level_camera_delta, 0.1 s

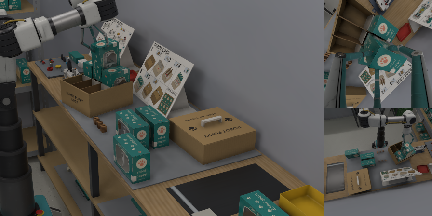R -309 738 2364, 27 91 32, 71 -41 57, 63, tips 0 -25 197, 41 16 199, -40 19 199. Base. Camera 1044, 0 41 91, 100 -1 0

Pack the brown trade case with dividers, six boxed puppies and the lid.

R498505496500500500485t500503499i475495496m526493496 B500500500
